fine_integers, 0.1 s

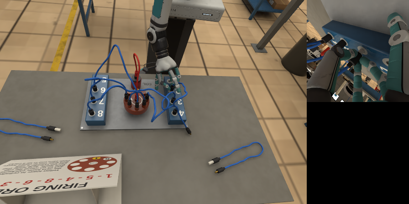R 520 -37 889, 57 39 -72, -61 79 -5, 14, tips 0 -15 145, 89 -29 146, 6 11 144, -11 14 147, -89 -29 146. Base. Camera 1037 -193 1537, -54 9 -84, -2 99 12
51998,-3692,88947,-7876,22551,2504,1387,0,-1495,14538,8880,-2926,14560,617,1072,14443,-1063,1390,14655,-8881,-2852,14552,0,0,0

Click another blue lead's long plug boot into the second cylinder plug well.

51983,-3688,88870,-7890,22562,2494,8,0,-1395,14338,9980,-3226,13860,817,1172,14343,-863,1190,14355,-10081,-3252,13852,8,8,0
